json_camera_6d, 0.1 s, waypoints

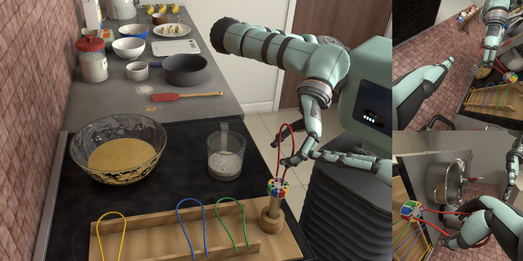R 167 42 667, -70 66 29, 18 55 -82, 47, tips 13 10 105, 18 70 105, 4 70 106. L 230 99 492, -39 56 73, 73 67 -12, 24, tips 47 -87 62, 22 -118 85, 3 -130 85. Base. Camera 657, 0 -81 -59
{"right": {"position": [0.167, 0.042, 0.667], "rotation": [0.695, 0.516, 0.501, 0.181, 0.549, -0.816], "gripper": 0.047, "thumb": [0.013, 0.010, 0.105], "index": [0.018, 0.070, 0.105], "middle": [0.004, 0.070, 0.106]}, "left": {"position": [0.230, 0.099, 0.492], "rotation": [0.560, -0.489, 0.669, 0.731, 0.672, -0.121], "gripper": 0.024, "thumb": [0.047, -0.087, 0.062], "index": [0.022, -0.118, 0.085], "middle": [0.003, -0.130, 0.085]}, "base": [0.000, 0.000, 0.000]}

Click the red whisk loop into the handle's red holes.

{"right": {"position": [0.167, 0.058, 0.676], "rotation": [0.681, 0.527, 0.508, 0.179, 0.553, -0.814], "gripper": 0.033, "thumb": [0.013, 0.014, 0.105], "index": [0.017, 0.067, 0.105], "middle": [0.003, 0.070, 0.106]}, "left": {"position": [0.230, 0.100, 0.492], "rotation": [0.554, -0.500, 0.665, 0.740, 0.662, -0.119], "gripper": 0.023, "thumb": [0.047, -0.087, 0.062], "index": [0.023, -0.120, 0.082], "middle": [0.003, -0.131, 0.084]}, "base": [0.000, -0.001, 0.000]}
